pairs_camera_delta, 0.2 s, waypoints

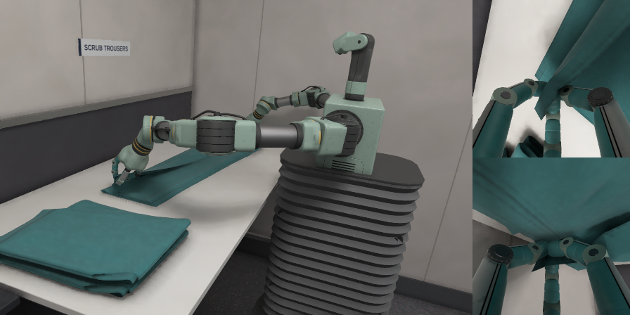R 55 -146 2004, -42 57 71, -91 -31 -29, 0, tips 0 -9 143, 6 -1 140, -8 6 142. L -384 72 1130, -60 66 46, 70 14 70, 0, tips 0 9 144, 10 -4 144, -4 1 141. Base. Camera 1299, 8 -95 -31

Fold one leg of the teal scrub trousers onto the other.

R: position x=+0 y=+0 z=+0 grip=+26 thumb thumb_x=+0 thumb_y=+22 thumb_z=-16 index index_x=-27 index_y=-11 index_z=-23 middle middle_x=+29 middle_y=-18 middle_z=-27 | L: position x=-16 y=+14 z=+12 rotation rx=-0.1 ry=+0.1 rz=-0.2 grip=+31 thumb thumb_x=+0 thumb_y=-25 thumb_z=-18 index index_x=-35 index_y=+19 index_z=-32 middle middle_x=+27 middle_y=+13 middle_z=-25 | base forward=+0 left=+0 turn_left=+0.0
